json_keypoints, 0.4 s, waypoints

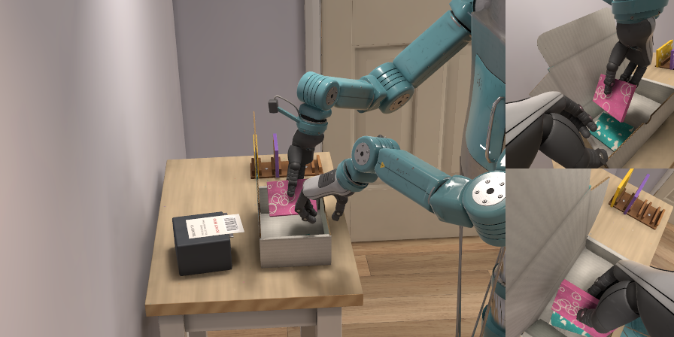R 523 -27 941, 29 63 -72, -5 -74 -67, 4, tips 15 38 124, 20 56 125, 4 57 125. L 468 72 938, -9 -33 -94, -96 26 0, 30, tips 15 -25 125, 21 -69 125, 4 -69 125. Base. Camera 687 1530 1798, -5 -89 -45, -100 8 -4
{"right": {"points": [488.1, -103.0, 1027.3, 523.7, -18.1, 949.3, 522.5, -35.7, 933.3], "thumb": [14.7, 37.8, 123.9], "index": [20.0, 56.2, 125.0], "middle": [3.8, 56.9, 124.9]}, "left": {"points": [478.3, 111.6, 1051.0, 444.2, 78.8, 938.0, 491.9, 65.7, 938.2], "thumb": [15.4, -24.5, 124.5], "index": [21.0, -69.1, 125.4], "middle": [4.3, -69.0, 125.3]}, "base": [0.0, 0.0, 0.000]}

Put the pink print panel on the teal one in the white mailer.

{"right": {"points": [487.3, -99.5, 1011.8, 524.3, -16.5, 932.7, 523.5, -31.3, 919.3], "thumb": [16.9, 56.0, 116.4], "index": [19.7, 43.3, 120.0], "middle": [4.2, 51.0, 122.2]}, "left": {"points": [478.3, 111.5, 1051.2, 444.3, 78.6, 938.2, 491.7, 65.6, 938.4], "thumb": [15.4, -24.7, 124.5], "index": [21.0, -68.9, 125.6], "middle": [4.3, -68.9, 125.4]}, "base": [0.2, 0.0, 0.000]}
